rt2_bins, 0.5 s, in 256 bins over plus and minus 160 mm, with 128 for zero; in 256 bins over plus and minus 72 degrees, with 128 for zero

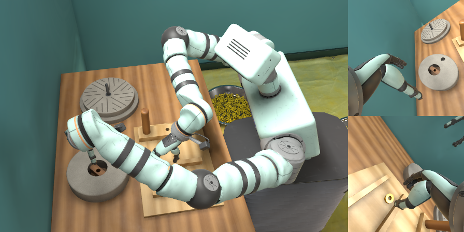R 468 147 98, 0 0 -100, 97 23 0, 46, tips 13 10 105, 18 69 105, 3 69 105. L 685 198 256, 0 0 -100, -60 80 0, 80, tips 13 7 104, 18 -86 105, 3 -85 105. Base. Camera 501 785 1012, -6 -67 -74, -100 9 0

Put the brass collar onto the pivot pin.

0 128 127 98 128 128 128 125 128 132 128 128 126 128 128 127 128 128 128 128 128 128 128 3 128 128 128 128 128 128 128 128 128 128 128 128
